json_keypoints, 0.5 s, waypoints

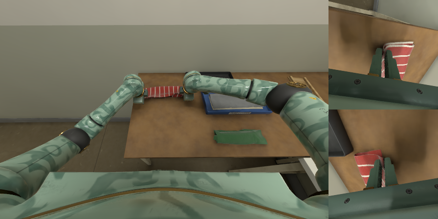R 575 -127 23, 42 -2 -91, -91 -2 -42, 8. L 553 132 22, 42 1 -91, 91 0 42, 8. Base. Head 0 58. Camera 140 0 546, 53 0 -85, 0 -100 0
{"right": {"points": [523.5, -125.0, 131.7, 587.1, -127.0, 29.0, 561.9, -127.5, 17.2]}, "left": {"points": [502.4, 131.4, 131.3, 565.3, 132.3, 28.1, 540.1, 132.2, 16.5]}, "base": [0.0, 0.0, 0.000], "head": [0.002, 1.012]}

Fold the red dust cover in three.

{"right": {"points": [525.5, -124.8, 132.0, 586.6, -126.8, 28.1, 565.8, -127.3, 18.4]}, "left": {"points": [503.9, 131.6, 130.9, 564.5, 132.5, 26.7, 543.9, 132.5, 17.2]}, "head": [0.003, 1.012]}
